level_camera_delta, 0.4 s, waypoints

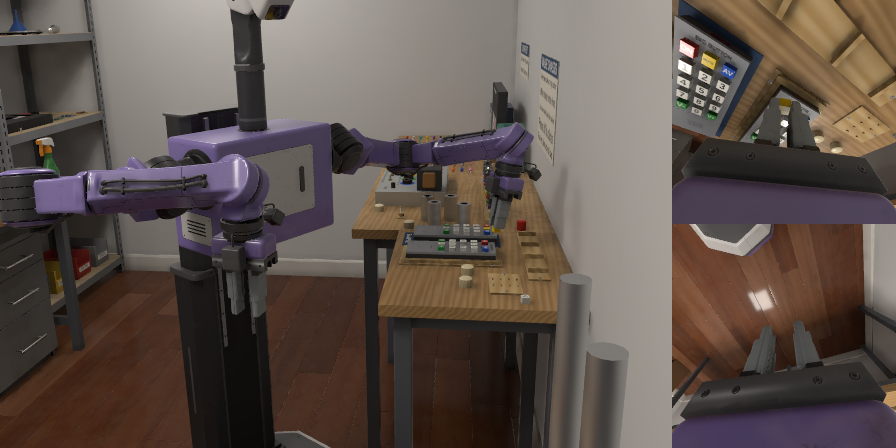R -159 447 1041, 0 100 0, 94 0 -35, 28. L 393 504 1659, -18 98 -5, 25 0 -97, 15. Base. Camera 589, -1 29 96, 100 3 0

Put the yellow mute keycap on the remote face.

R500500500 L466523465500549501486 B500500500
